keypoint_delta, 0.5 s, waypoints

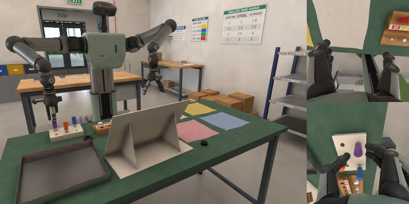R -592 428 1043, 0 100 0, -51 0 86, 38, tips 0 -29 145, 23 26 146, 0 27 147, -23 100 131. L 0 342 1357, 0 100 0, -86 0 -50, 126, tips 0 76 145, 23 -74 147, 0 -74 147, -23 -74 147. Base. Camera 537, 0 30 95, 100 0 0

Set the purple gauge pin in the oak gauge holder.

R501519500497500504502500496t500500500i500500500m500499500r500503497 L501500500499500501499501501 B500500500
